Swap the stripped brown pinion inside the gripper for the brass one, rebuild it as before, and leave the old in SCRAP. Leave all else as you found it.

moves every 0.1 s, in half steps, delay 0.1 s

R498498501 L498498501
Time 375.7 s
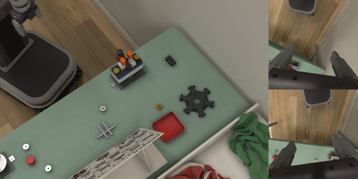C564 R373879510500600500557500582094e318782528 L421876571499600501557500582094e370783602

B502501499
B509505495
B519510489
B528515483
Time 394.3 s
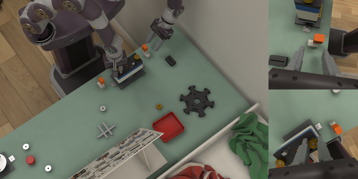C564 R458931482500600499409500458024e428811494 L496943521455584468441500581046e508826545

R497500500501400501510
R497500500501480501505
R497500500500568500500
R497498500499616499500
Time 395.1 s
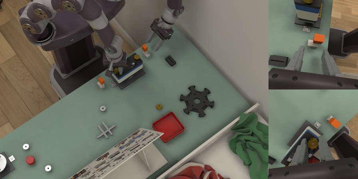C564 R458931482500600500404500527029e428811494 L496943521455584468441500581046e508826545

R497498500499626501500
R499498501500626500500
R499498501500624500500
R497500500500624500500
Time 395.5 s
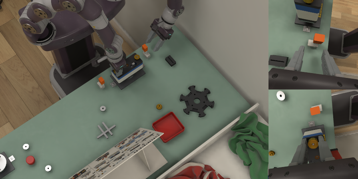C564 R458931482500600500462500592029e428811494 L496943521455584468441500581046e508826545

R497498500500624500500
R497498500500624500500
R499498501500624500500
R499498501500624500500
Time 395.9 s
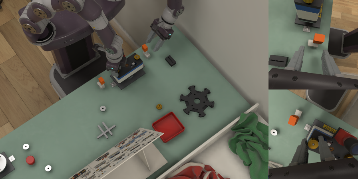C564 R458931482500600501548500588029e427811494 L496943521455584468441500581046e508826545

R497498500499624501500
R497500500499626501500
R497500500499624499500
R499498501499624499500
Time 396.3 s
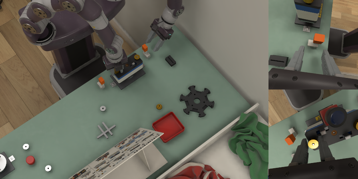C564 R458931482500600500599500517029e427811494 L496943521455584468441500581046e508826545

R496498501500624500500
R497498500500624500500
R497498500500608500491
R499498501500524500500
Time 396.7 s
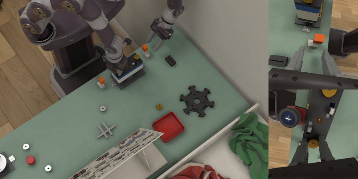C564 R458931482500600500577500436024e427811494 L496943521455584468441500581046e508826545

R499500501500434500500
R499500501500386500500
R499500501500374500494
R497500503501374499500
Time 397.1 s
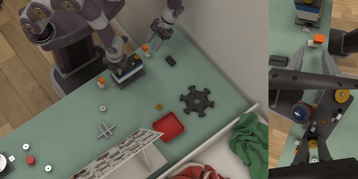C564 R458931482500600500600500495024e427812494 L496943521455584468441500581046e508826545

R496500501501376499500
R496498501501376499500
R496498501500376500500
R496498501500376500500
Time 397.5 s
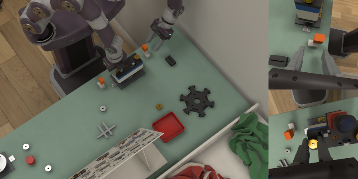C564 R458931482500600500566500575024e427811494 L496943521455584468441500581046e508826545

R496498501501376501500
R496498501501376501500
R496498501500376500500
R496498501501376499500
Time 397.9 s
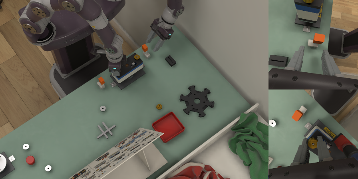C564 R458931482500600500482500598024e427812494 L496943521455584468441500581046e508826545

R496498501501376501500
R496498501500376500500
R497498500500374500500
R497498500500376500500
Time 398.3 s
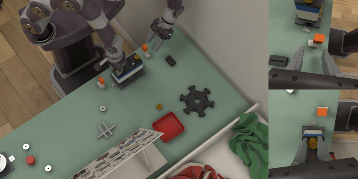C564 R458931482500600500412500548024e427812494 L496943521455584468441500581046e508826545

R497498500500376500500
R497498500500376500500
R497498500501374501500
R497498500501374501500
